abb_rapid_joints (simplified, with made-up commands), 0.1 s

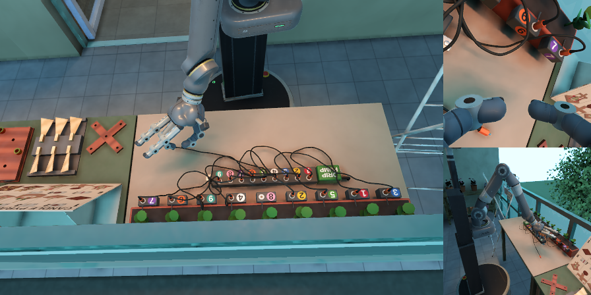R joints 23 27 -8 129 20 -18 26, 542 -320 157, 48 -42 -77, 24 -78 57, 23, tips 0 -24 158, 30 123 158, 0 22 160, -30 124 157. Torso joints 741. Base. Camera 959 -177 1009, -42 0 -91, 14 99 -7
MoveAbsJ [22.8,27.1,-8.2,129.3,20.1,-17.9,25.8], v10, fine, tool0;
g_MoveTo 22.5;
Set_thumb [0.0,-23.8,157.9];
Set_index [30.3,123.2,158.5];
Set_middle [0.0,22.0,159.9];
Set_ring [-30.3,124.5,157.0];
Set_torso [741.3];
Set_base [0.0,0.0,0.0];

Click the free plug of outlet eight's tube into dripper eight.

MoveAbsJ [18.0,27.2,-15.6,126.9,17.6,-7.3,16.2], v300, fine, tool0;
g_MoveTo 22.7;
Set_thumb [0.0,-24.6,158.3];
Set_index [30.3,124.9,156.8];
Set_middle [0.0,21.7,159.7];
Set_ring [-30.3,124.2,157.2];
